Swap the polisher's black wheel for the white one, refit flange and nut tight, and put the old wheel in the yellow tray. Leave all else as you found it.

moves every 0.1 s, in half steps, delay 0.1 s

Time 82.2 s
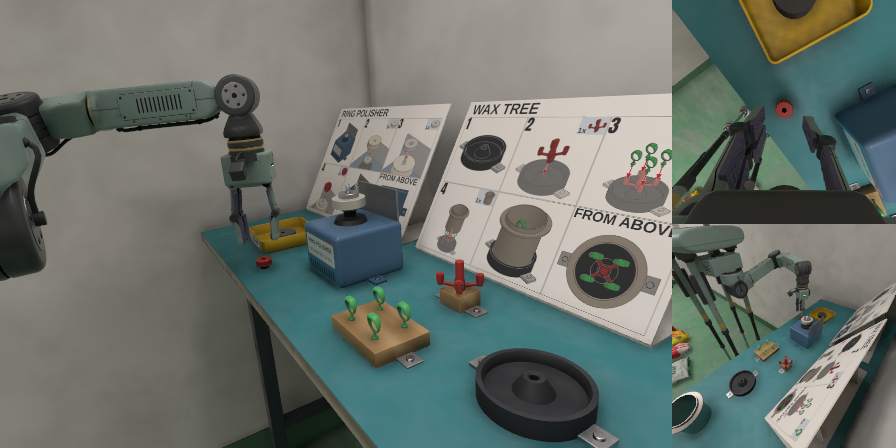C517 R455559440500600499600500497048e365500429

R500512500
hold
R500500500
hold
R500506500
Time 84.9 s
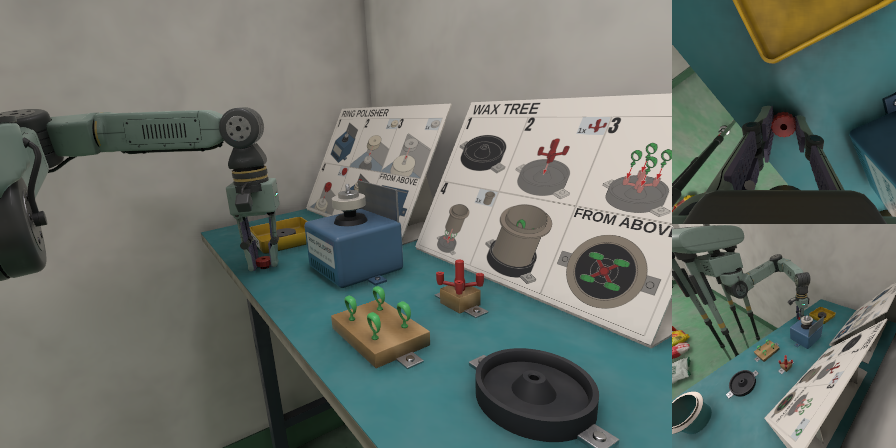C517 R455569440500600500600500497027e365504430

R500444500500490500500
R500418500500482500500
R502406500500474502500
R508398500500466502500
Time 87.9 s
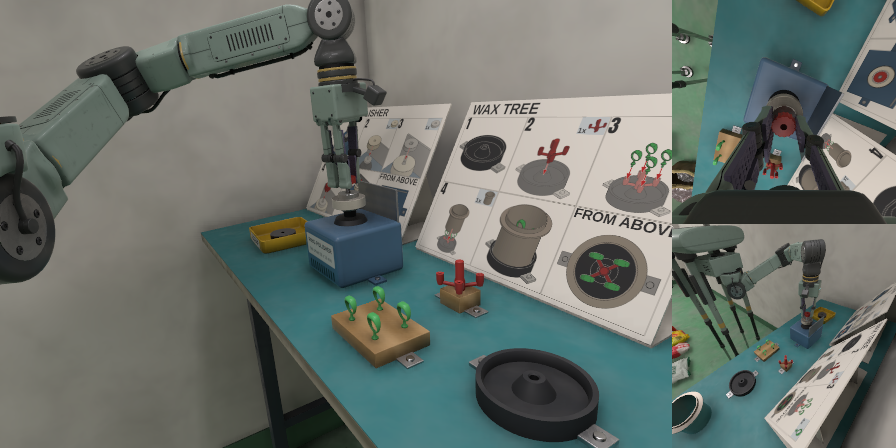C517 R499532429500600500565500576027e409486432

hold
hold
R500502500500544500500
R500502500500588500500
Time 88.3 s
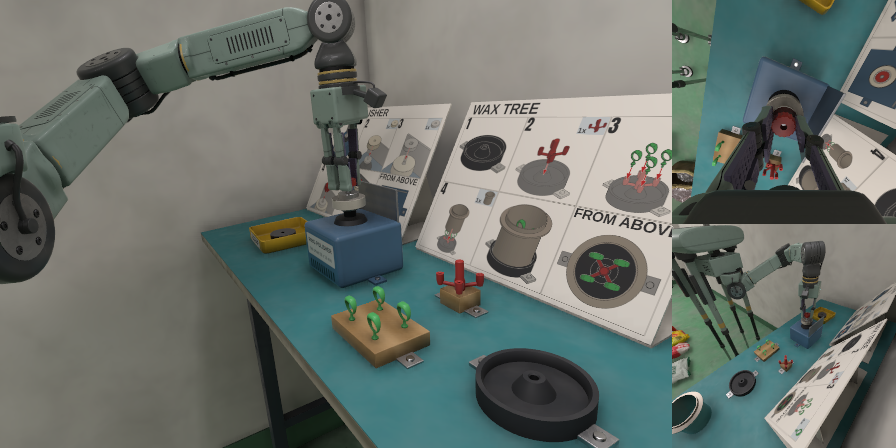C517 R499533429501600500573500568027e410487433

R500502500500606500500
R500502500500610500500
R500502500500610500500
R500502500500610500500
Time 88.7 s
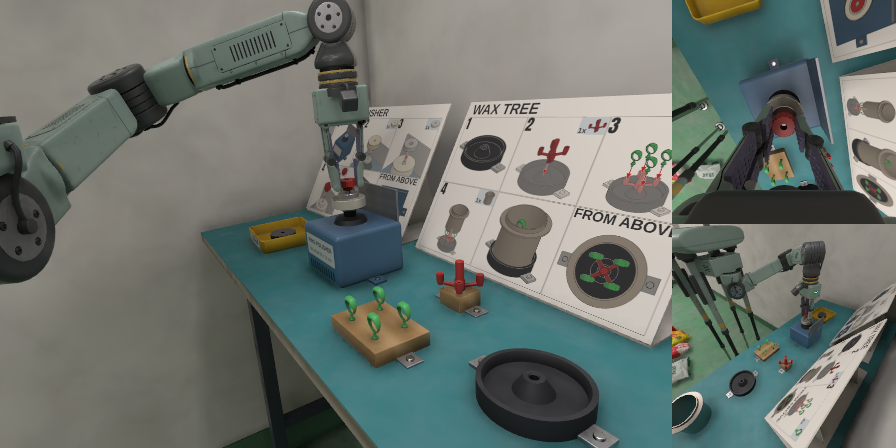C517 R499533429500600500600500498027e411494435

R500502502500610500500e500502500
R500502502500608500500e498494498
R500502502500610500500
R500502502500610500500e502504502
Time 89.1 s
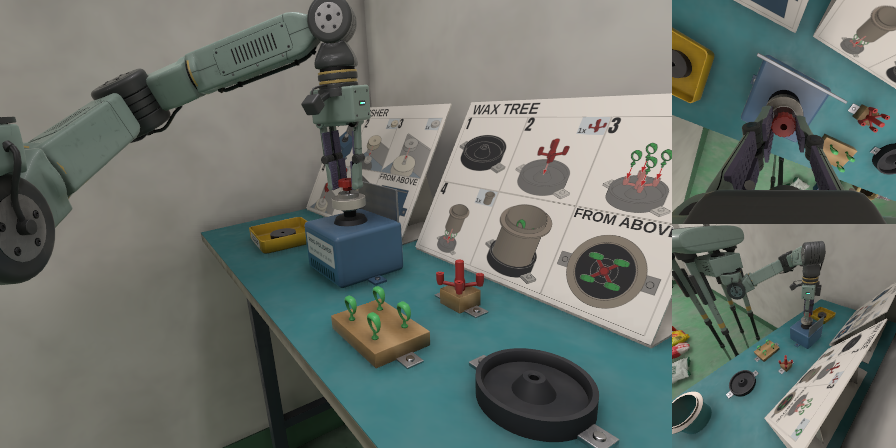C517 R499533429500600500568500427027e412495436

R500502502500608500500e498494498
R500502502500600500500
R500502502500566500500
hold
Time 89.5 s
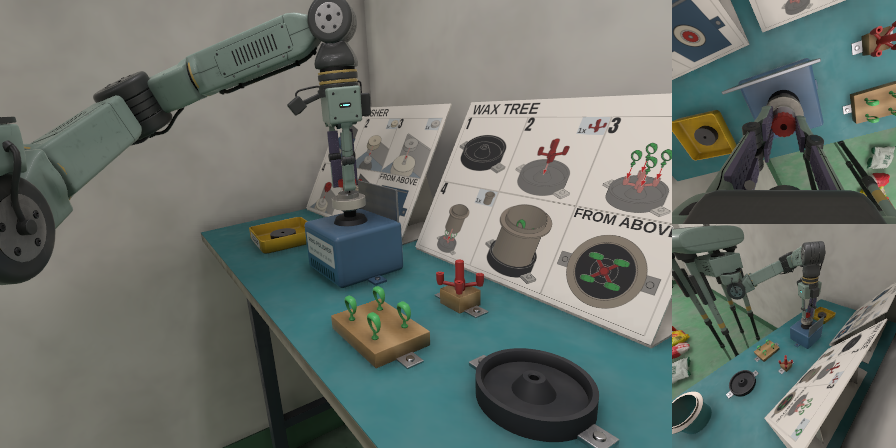C517 R499533429500600500507500400027e412496436

hold
hold
R502502502500500500510
R502502502500500500508
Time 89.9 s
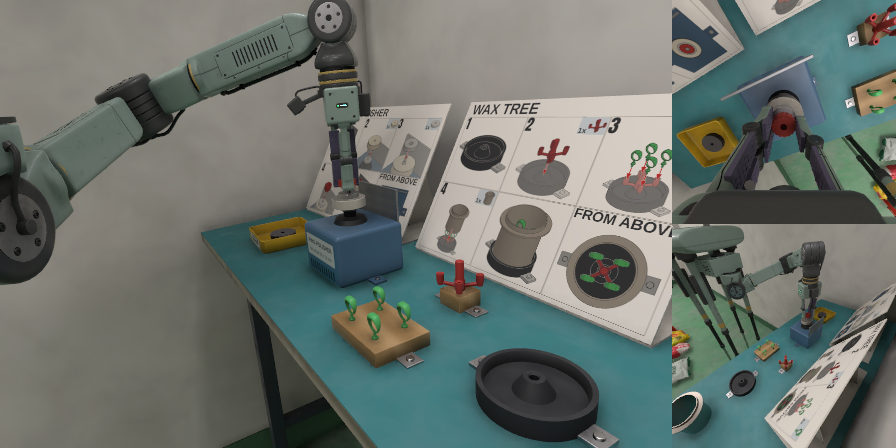C517 R499533429500600500506500400029e412496436

R500502500
hold
R500500500500474500500
R500500500500430500500
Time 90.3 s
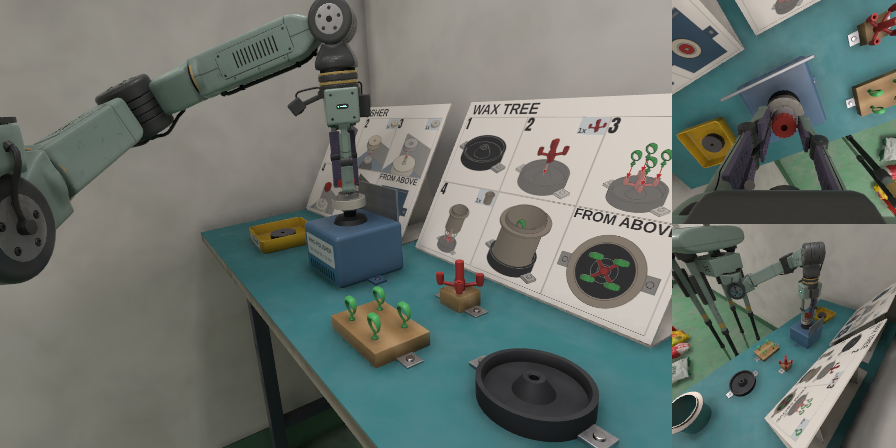C517 R499533429500600500519500402035e412496436

R500500500500398500500
R500498500500386500500
R500498500500384500500e491464488
R500500500500386500500
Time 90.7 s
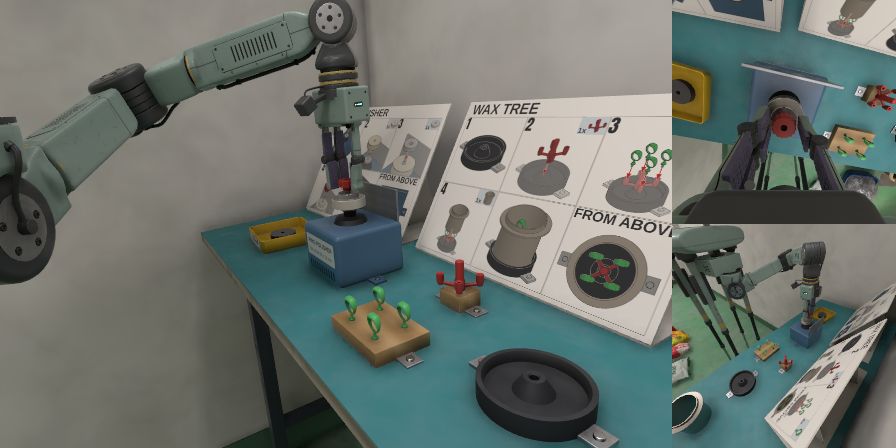C517 R499533429500600500579500439035e411490434

R500500500500386500500
R500500500500386500500e494486494
R500500500500384500500e496492496
R500500500500384500500e498506502
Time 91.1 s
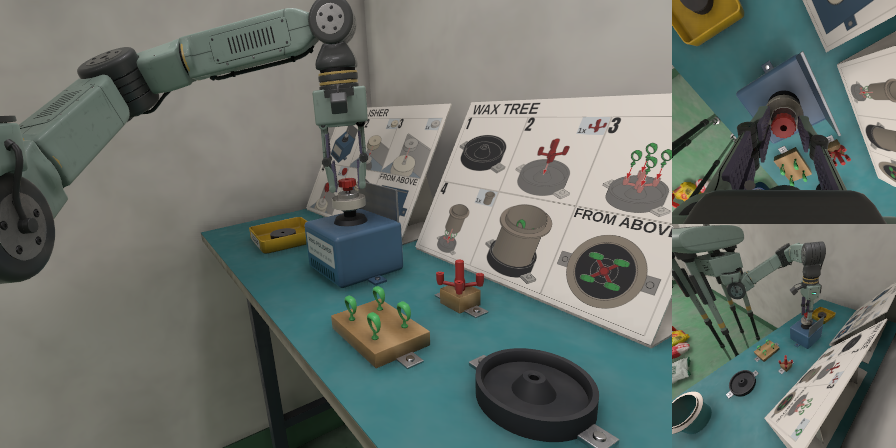C517 R499533429500600500596500527035e410486432

R500498500500386500500e498502500
R500500500500384500500e498498500
R498500500500384500500e498498500
R500500500500386500500e500504502
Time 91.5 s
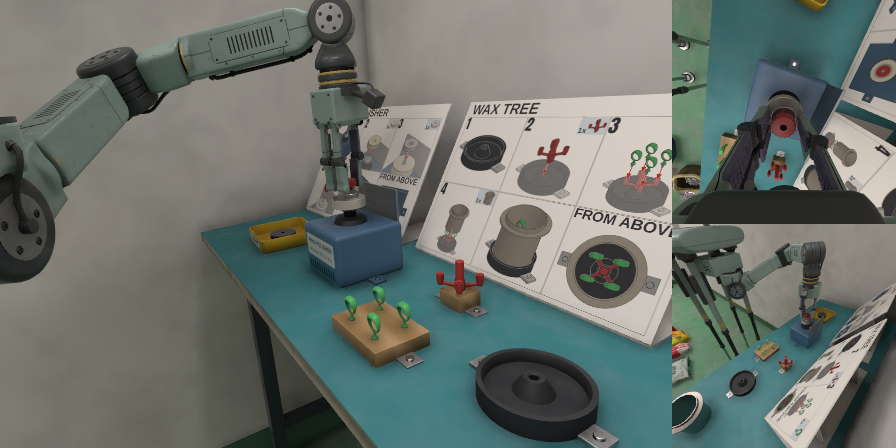C517 R499533429500600500553500585035e409486432

R500500500500386500500e500506502
R500500500500384500500
R500500500500384500500e500500500
R500498500500384500500e502500500
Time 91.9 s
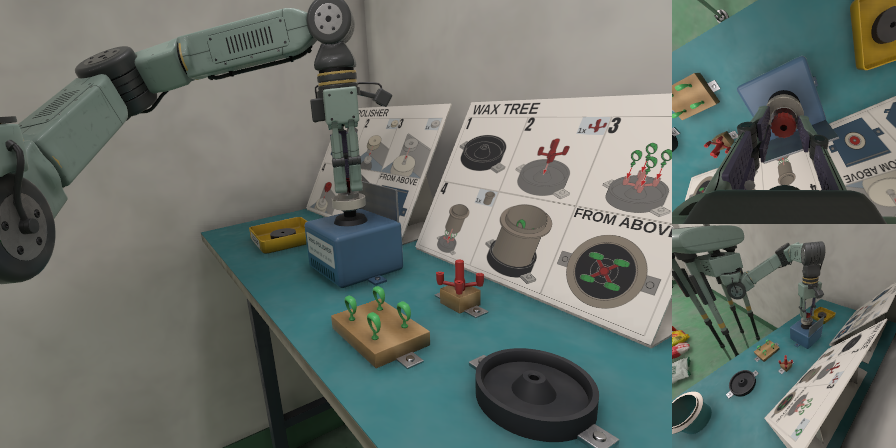C517 R499533429501600500472500596035e409486432

R500500500500386500500e504508504
R500500500500384502500
R500500498500388500500e502500500
R500500500500384500500e500500500
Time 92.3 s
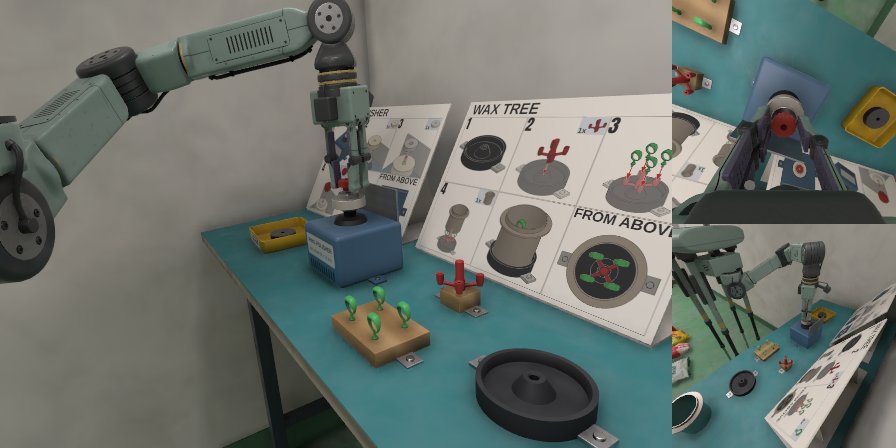C517 R499533429500600501411500545035e409485432

R500500500500384500500e500500500
R500500500500384502500e502498498
R500500498500384500500e502502500
R500500500500384500500e502504502
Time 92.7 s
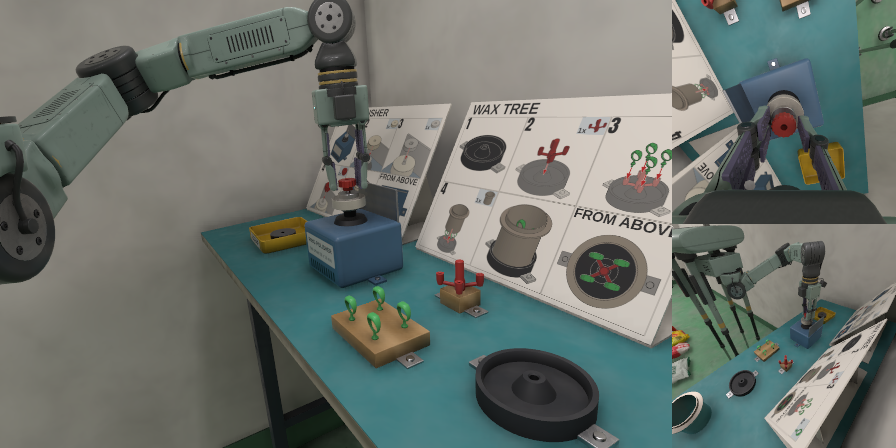C517 R499533429500600501412500453035e409486432

R500500500500386500500
R500500500500386500500
R498500500500410500500e497476488
R498498500500454500500
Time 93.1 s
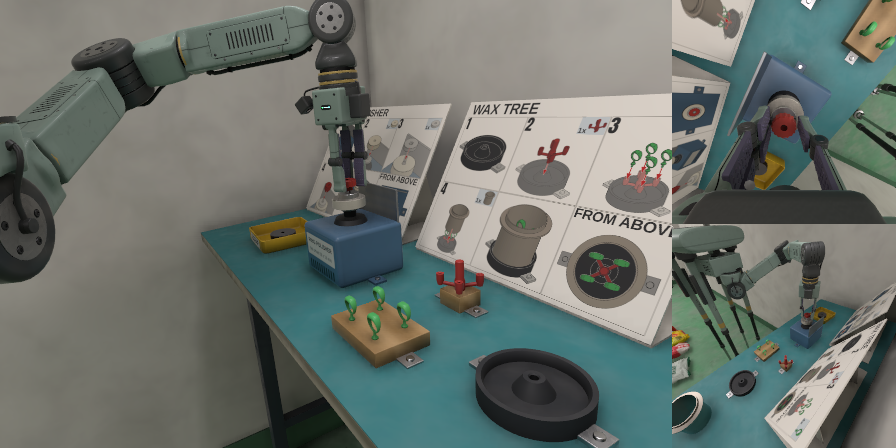C517 R499533429500600500462500407035e409482430

hold
hold
R500500500500500500464
hold
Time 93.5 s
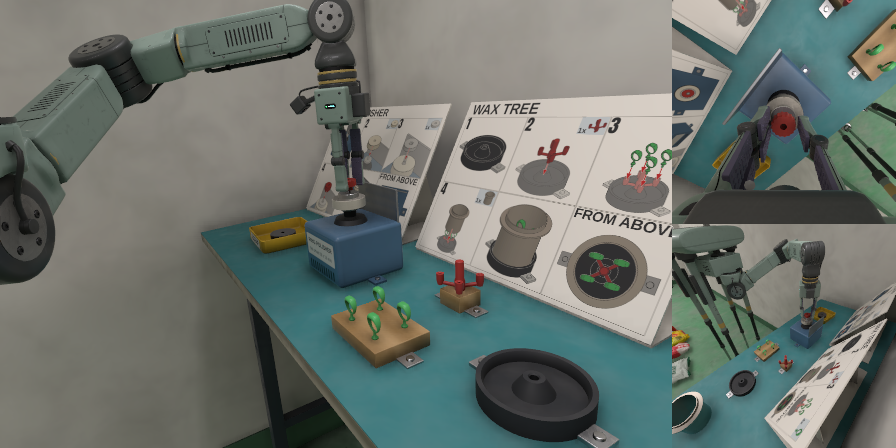C517 R499533429500600500464500407034e409482430

hold
hold
hold
hold
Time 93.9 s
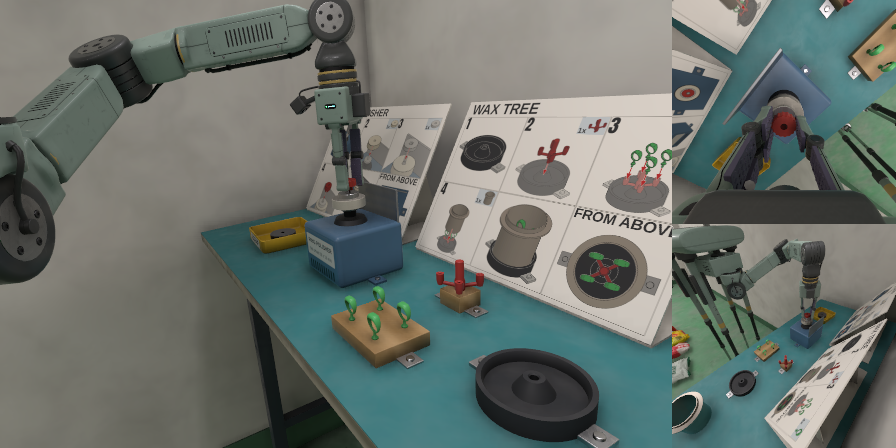C517 R499533429500600500464500407028e409482430

hold
hold
R500500500500526500500
R500500500500570500500
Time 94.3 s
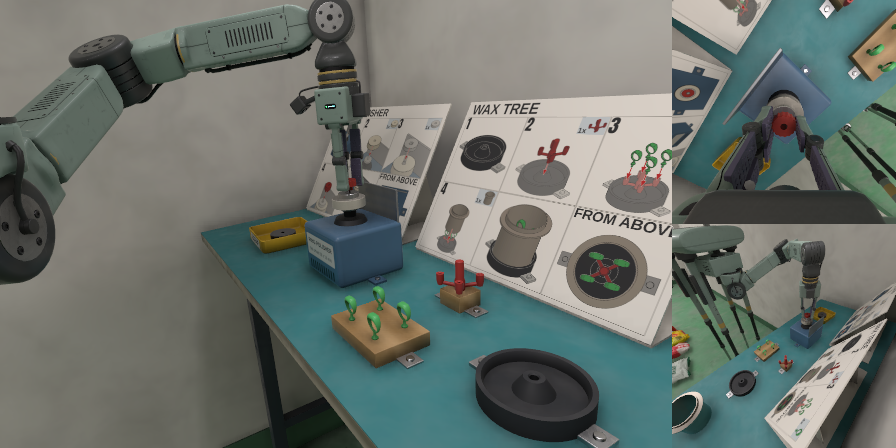C517 R499533429500600500452500412027e409482430

R500500500500602500500
R500500500500612500500
R500500500500614500500
R500500498500614500500
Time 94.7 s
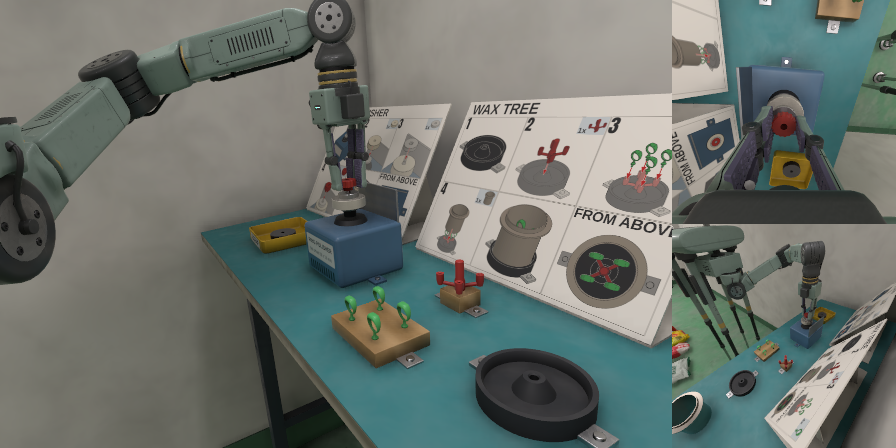C517 R499533429500600501406500465027e410489433

R500500498500614500500e509538514
R500500498500616500500
R500500498498614500500e504518506
R500500498498616500500e500500500
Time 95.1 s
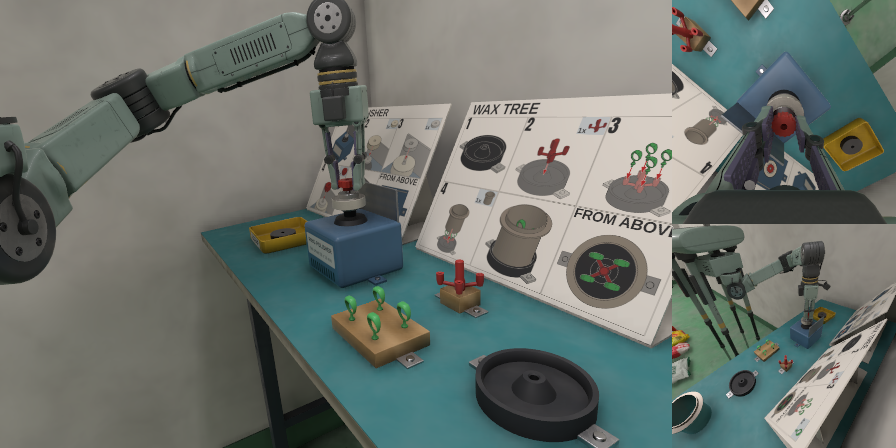C517 R499533429500600501411500545027e411495435

R500500498500616500500
R498500498500616500500e498500500
R498500498498616500500e498498500
R498500500500614500500
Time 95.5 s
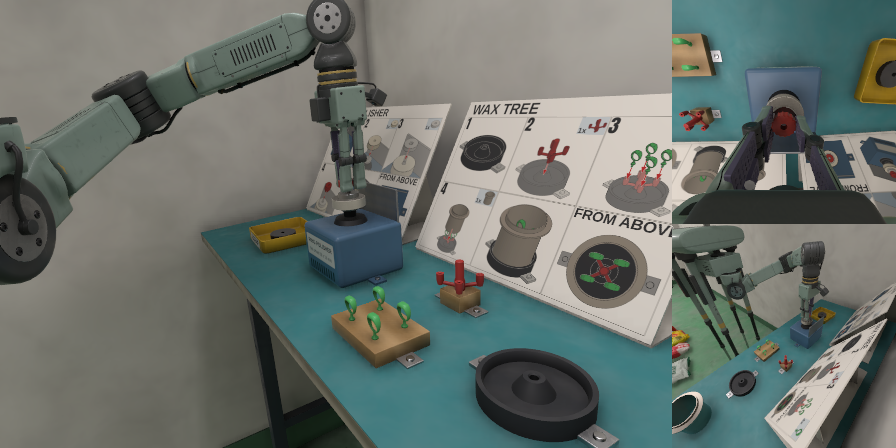C517 R499533429501600500475500597027e411495435

R498500500500614500500e500498500
R498500500500614500500
R498500500500616500500e500500500
R498500500500612502500e500490496
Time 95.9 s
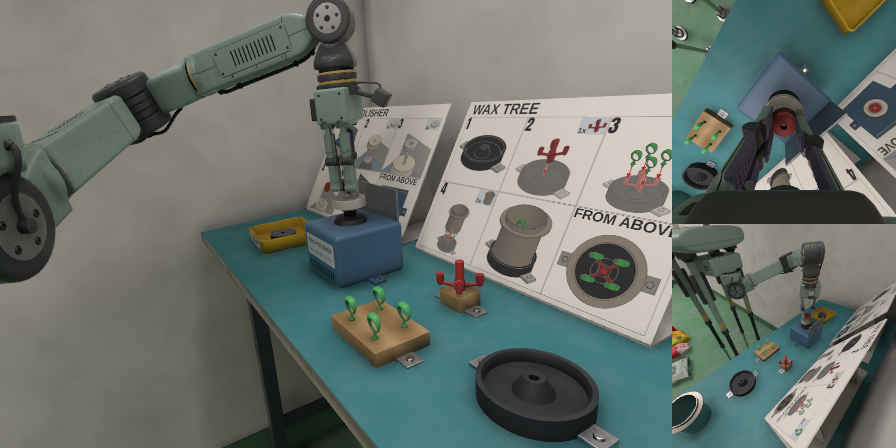C517 R499533429501600500555500584027e411496436

R498500500500614500500
R498500500500616500500e500494498
R498500500500614502500
R498500500500614500500e504506502
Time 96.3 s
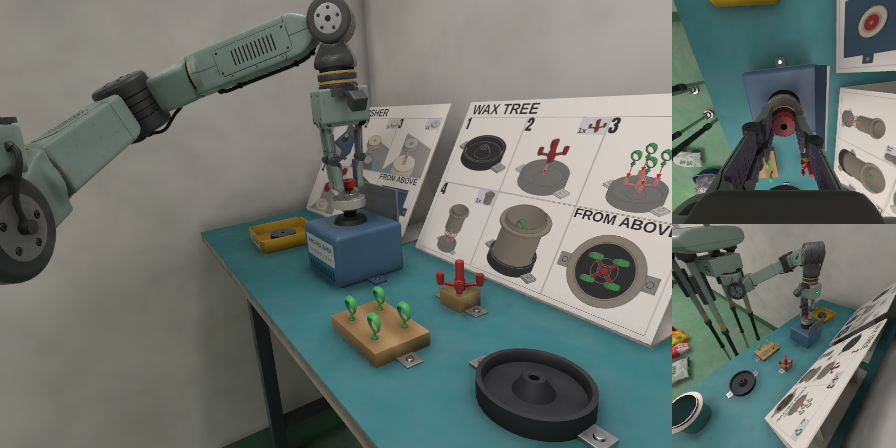C517 R499533429500600500600500506027e411495436

R498500500500618500500e500494498
R500500500500616500500
R500500500500614500500e502500500
R500500502500616500500e500494498
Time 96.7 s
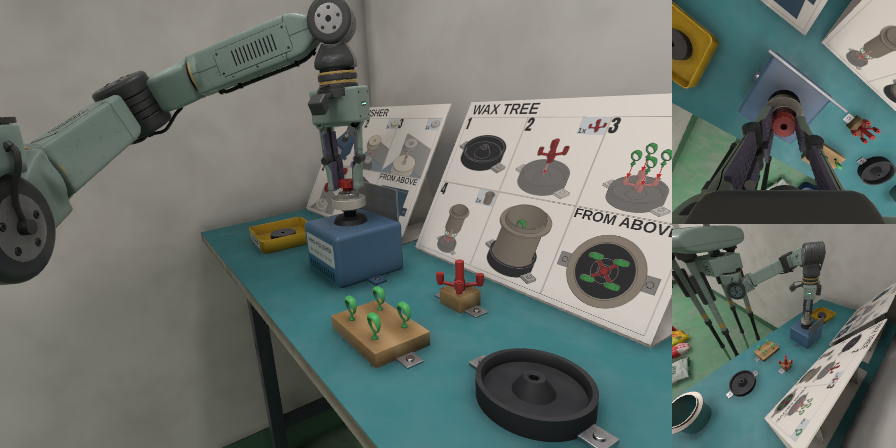C517 R499533429500600500579500438027e412495436

R500500500500616500500
R500500500500616500500
R500500500500592500500
R500500500500546500500
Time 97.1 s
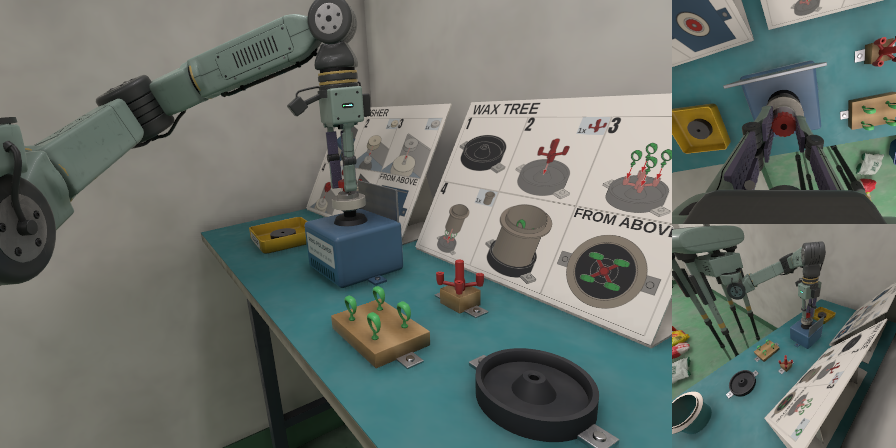C517 R499533429499600500512500401027e413498436

R500500500500512500500
hold
hold
R500500500500500500510
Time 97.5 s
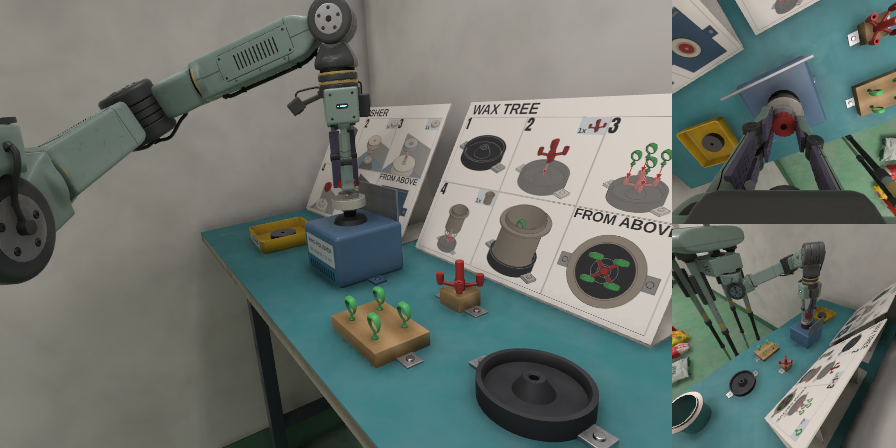C517 R499533429499600500506500400027e413498436

R500500500500500500508
hold
hold
R500500500500474500500
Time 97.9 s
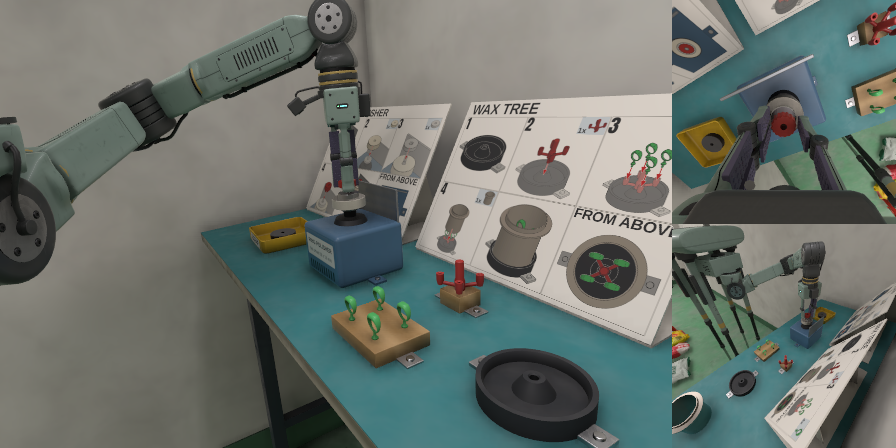C517 R499533429499600500506500400035e413498436

R500500500500430500500
R500500500500398500500e490470492
R500500500500388500500
R500500500500388500500
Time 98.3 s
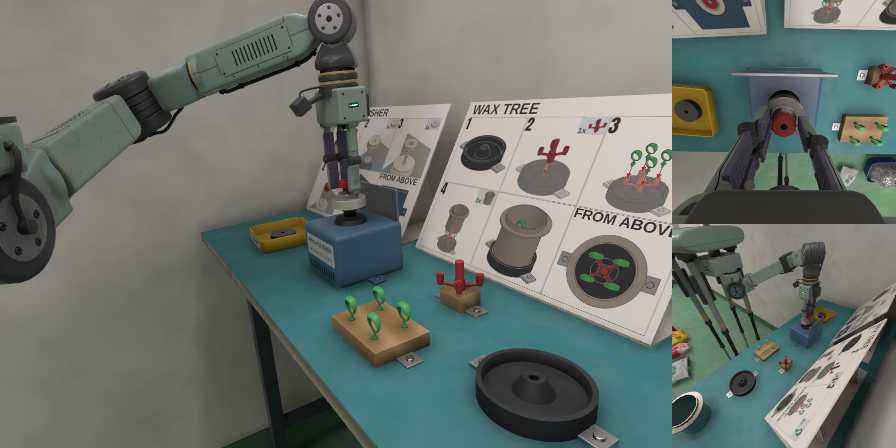C517 R499533429499600500564500423035e411493435

R500500500500384500500
R500500500500386500500
R500498500500386500500
R500500500500384500500e494482492
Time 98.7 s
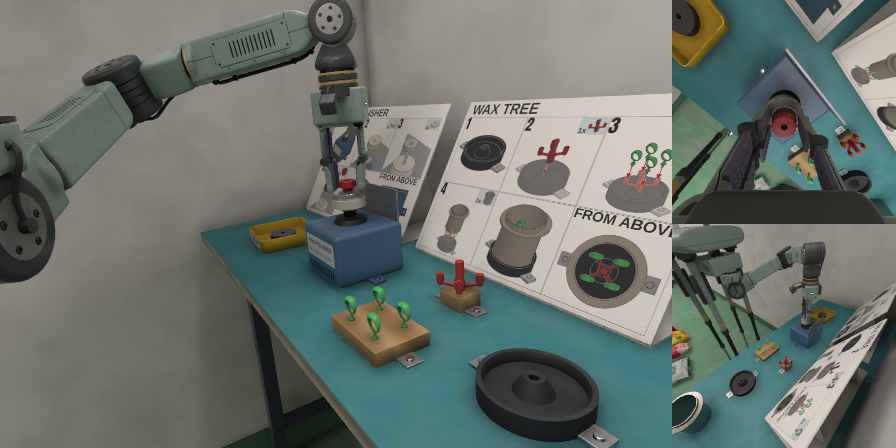C517 R499533429500600500600500507035e410487433

R500500500500386500500e496492496
R500500500500386500500e498496498
R500498500500384500500e498500500
R500500500500386500500e500502502
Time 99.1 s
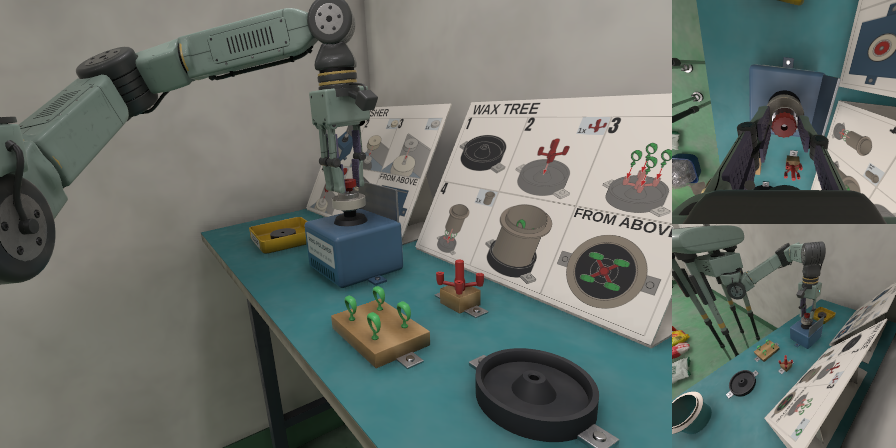C517 R499533429500600500570500572035e409486432

R500500500500384500500e500504502
R500500500500384500500
R500500500500388500500e500502500
R500500500500386500500e502504502
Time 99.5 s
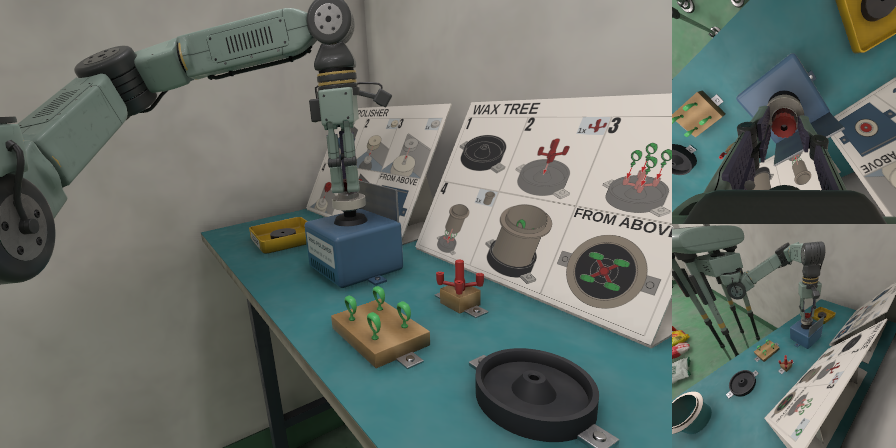C517 R499533429501600500494500600035e409485432

R500502500500384500500e502510504
R500500500500386502500
R500500500500384502500e502500500
R500498500502386500500e502498500
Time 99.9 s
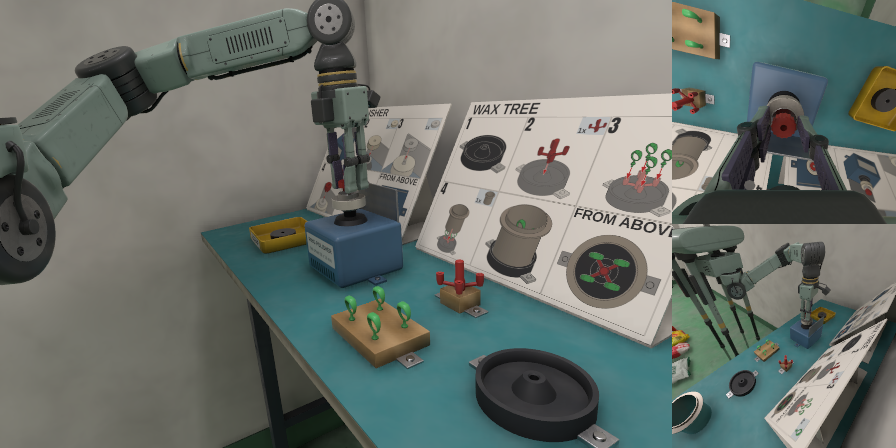C517 R499533429500600500422500562035e409486432

R500500500500386500500e502510504
R500500500500386500500e502504502
R500502500500386500500e502500500
R500500500500386500500e502498500
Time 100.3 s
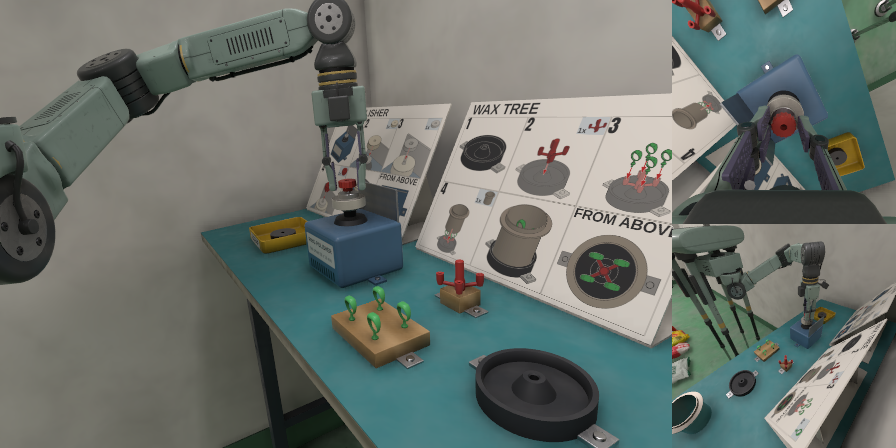C517 R499533429500600500401500483035e409486432

R500500500500386500500
R500500500500384500500e500486494
R500500500500386500500e502496498
R500500500500410500500
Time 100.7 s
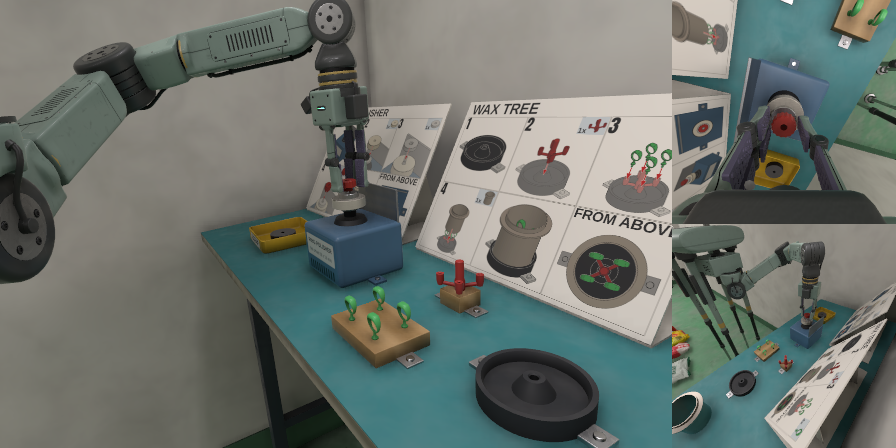C517 R499533429500600500446500416035e409484432

R500500500500454500500
hold
hold
R500500500500502500464
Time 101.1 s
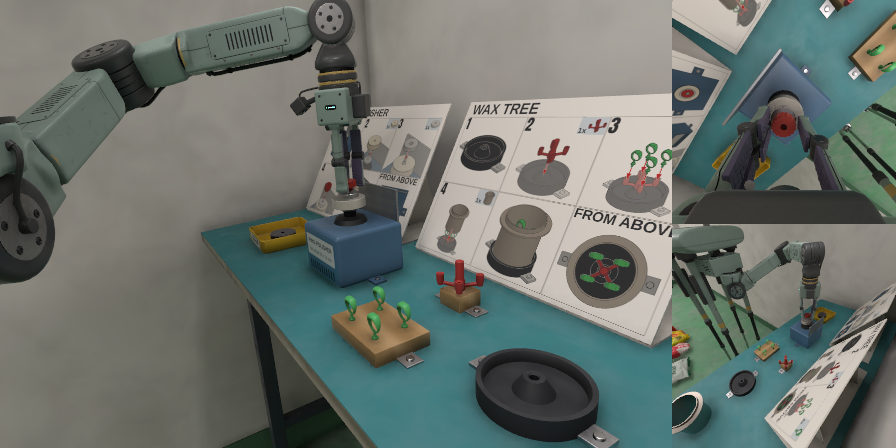C517 R499533429500600500464500407035e409483431

hold
hold
hold
hold
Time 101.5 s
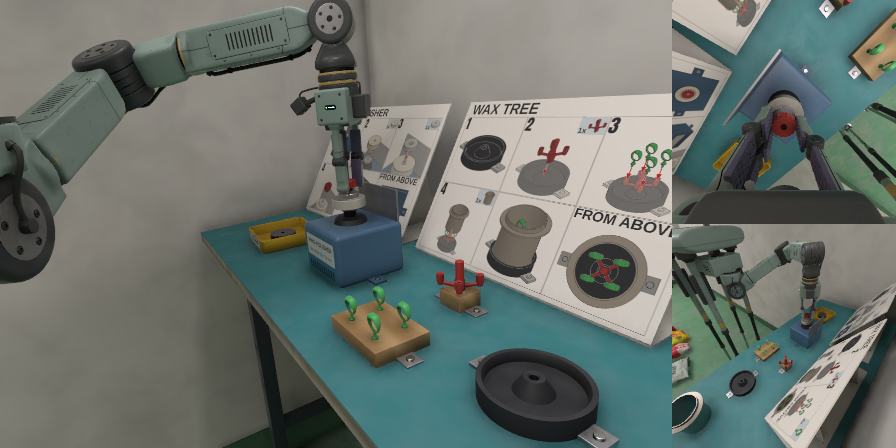C517 R499533429500600500464500407028e409483431

hold
hold
hold
R500500500500524500500
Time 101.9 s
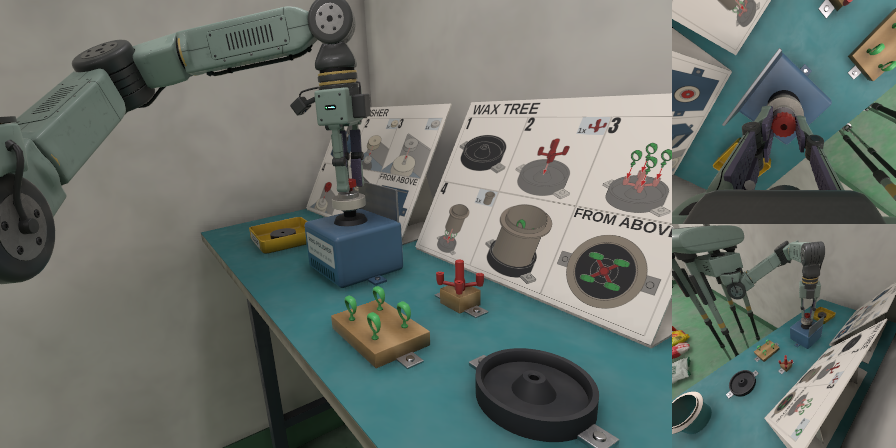C517 R499533429500600500463500407027e409483431

R500500500500568500500
R500500500500604500500e507538516
R500500500500614500500
R500500500500614500500
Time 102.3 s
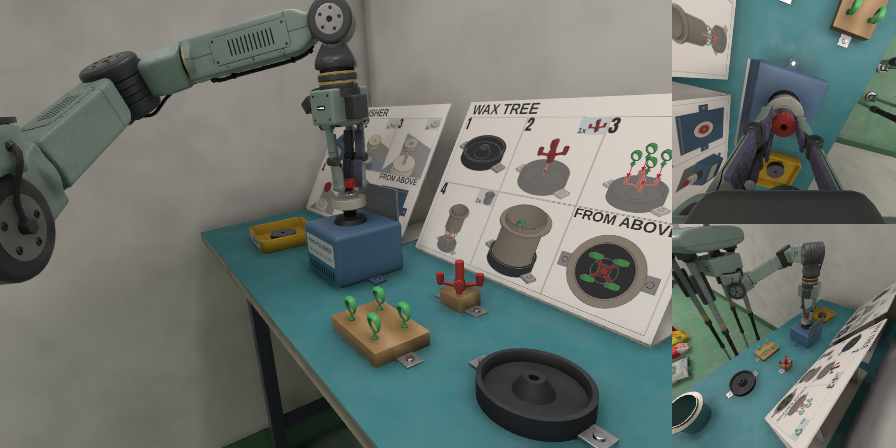C517 R499533429500600500415500447027e410490434

R500500500500614500500
R500500500500614500500
R500500500500616500500
R500500500500614500500e500504502
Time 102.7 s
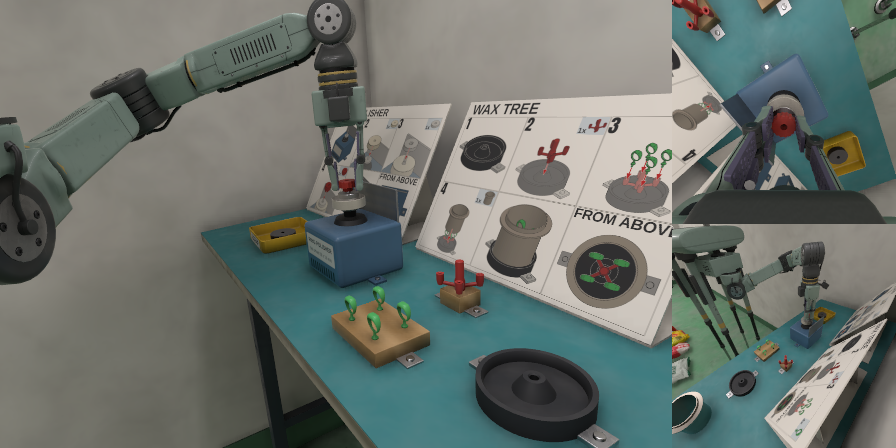C517 R499533429500600501407500537027e411495436

R500500500500614500500
R500500500500614500500e498494498
R500500500500614500500e498496498
R500500500500614500500
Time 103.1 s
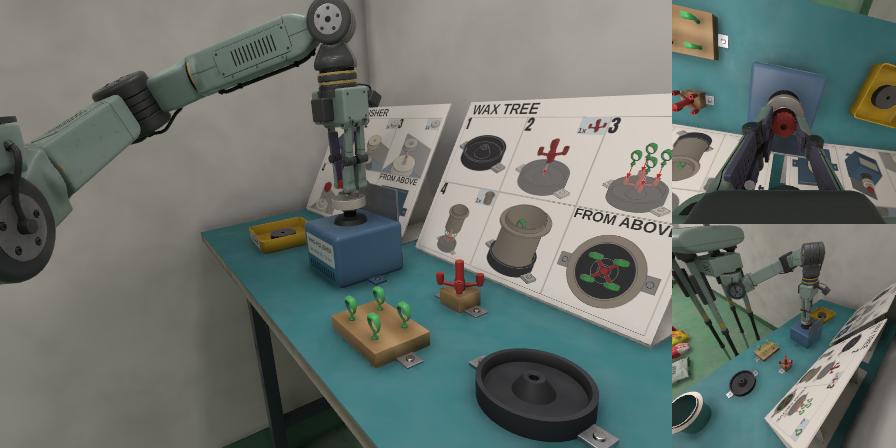C517 R499533429501600501455500589027e411495435

R500500500498614500500e498498500
R500500500498616500500
R498500500500616500500e500498500
R498500500500614500500e498496498
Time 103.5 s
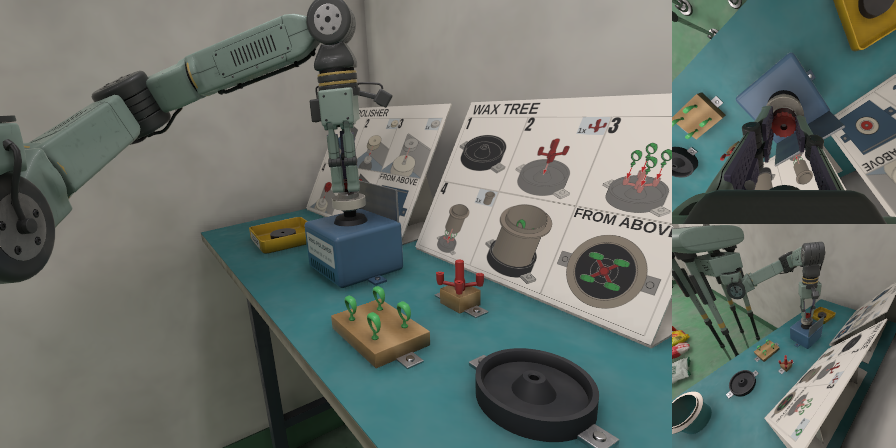C517 R499533429501600500536500593027e411495436

R498500500500614500500
R500500500500616500500e500500500
R500500500500618500500e500498500
R498500500500616500500e502500500
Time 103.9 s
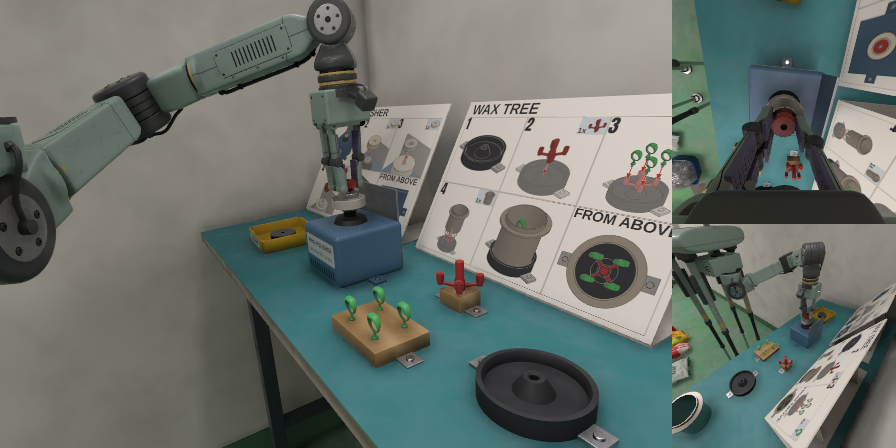C517 R499533429500600500597500525027e411495436

R498500500500616500500e500494498
R498500500500614500500
R500500500500616500500e502500500
R500500500500616500500e500494498
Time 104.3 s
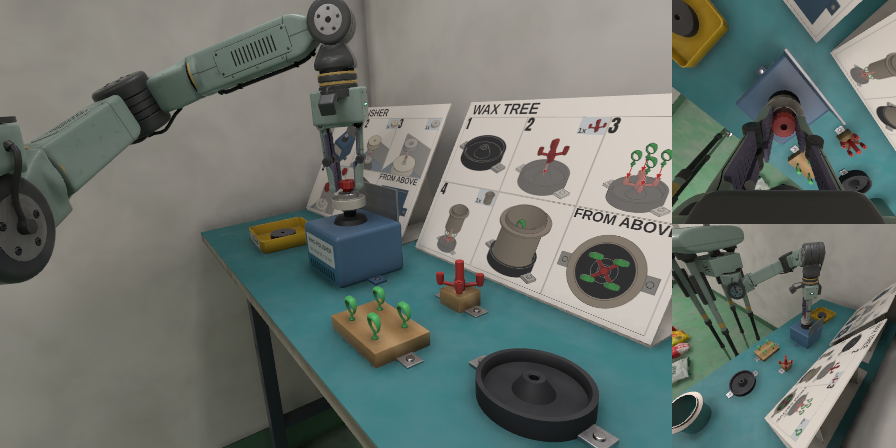C517 R499533429500600500589500455027e411495436

R500500500500616500500
R500500500500616500500
R500500500500616500500
R500500500500590500500
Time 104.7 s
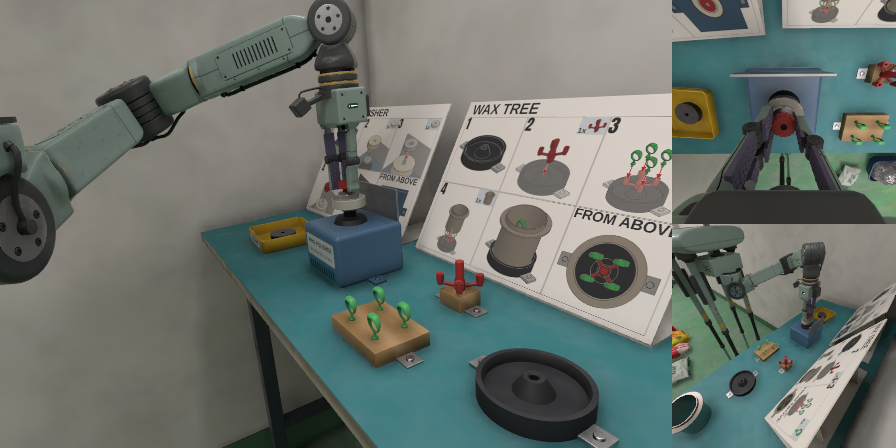C517 R499533429500600500518500402027e413498436

R500500500500546500500
hold
hold
hold
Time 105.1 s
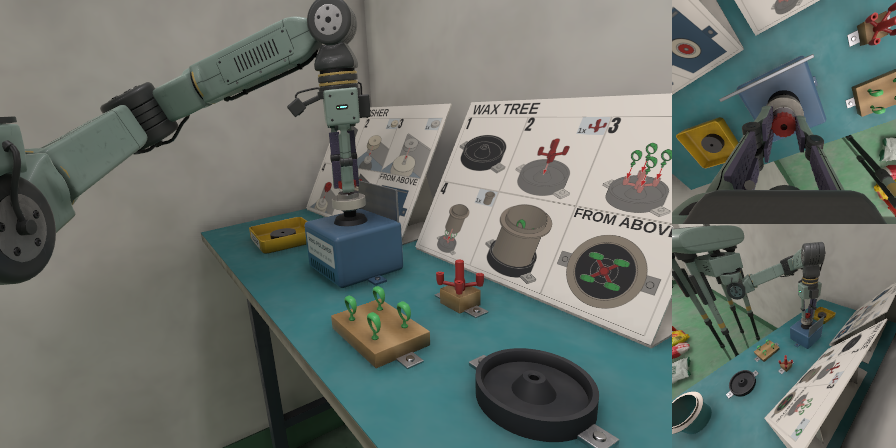C517 R499533429500600500506500400027e413500437

R500500500500500500510
R500500500500500500508
hold
hold
hold
